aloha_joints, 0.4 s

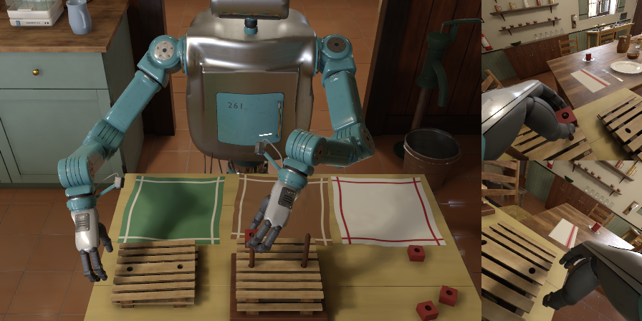R joints 53 35 -14 81 46 -78 12, 641 -344 871, 0 21 -98, 100 -1 0, 69, tips 15 5 125, 21 88 126, 4 89 126. L joints 75 8 -38 77 39 -78 52, 666 1 987, -1 -50 -87, -100 0 0, 29, tips 15 -24 124, 21 -68 126, 4 -68 125. Torso joints 228. Base. Camera 1398 -28 1779, -78 0 -62, 0 100 0
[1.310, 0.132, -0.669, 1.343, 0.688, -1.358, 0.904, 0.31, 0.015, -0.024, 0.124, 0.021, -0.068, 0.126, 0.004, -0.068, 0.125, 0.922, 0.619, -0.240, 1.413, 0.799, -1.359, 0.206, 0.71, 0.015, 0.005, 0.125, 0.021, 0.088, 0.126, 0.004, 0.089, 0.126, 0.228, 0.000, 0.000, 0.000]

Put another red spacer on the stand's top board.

[1.289, 0.135, -0.674, 1.347, 0.679, -1.340, 0.903, 0.15, 0.016, -0.036, 0.122, 0.021, -0.061, 0.124, 0.004, -0.064, 0.124, 0.922, 0.619, -0.240, 1.413, 0.799, -1.359, 0.206, 0.71, 0.015, 0.005, 0.125, 0.021, 0.088, 0.126, 0.004, 0.089, 0.126, 0.228, 0.000, 0.000, 0.000]
